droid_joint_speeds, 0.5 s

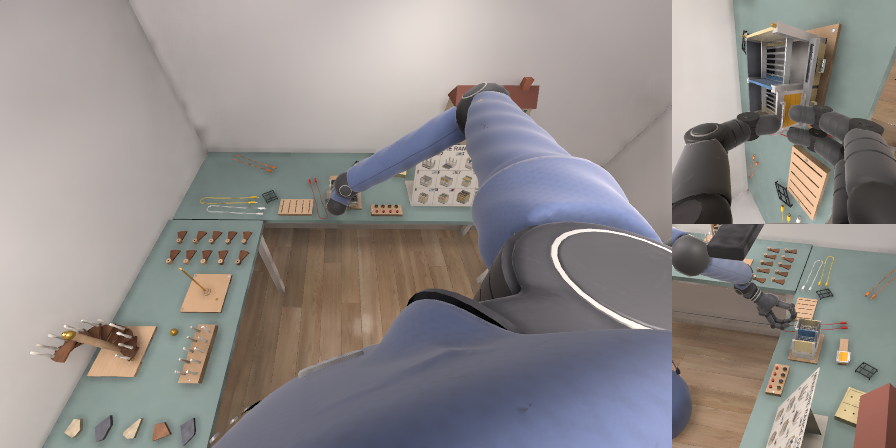R joints 79 49 -124 102 -29 -65 -25, 819 -438 107, 68 -39 -63, -55 31 -78, 8, tips 0 -16 158, 15 15 160, -15 15 160. Torso joints 930. Base. Camera 123 -45 937, 53 -29 -80, -49 -87 0

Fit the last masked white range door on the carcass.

[0.06, 0.10, -0.01, 0.05, 0.13, 0.14, -0.01, 0.93, 0.000, -0.003, 0.000, 0.000, 0.005, 0.000, 0.000, 0.000, 0.000, 0.000, 0.000, 0.000, 0.000]
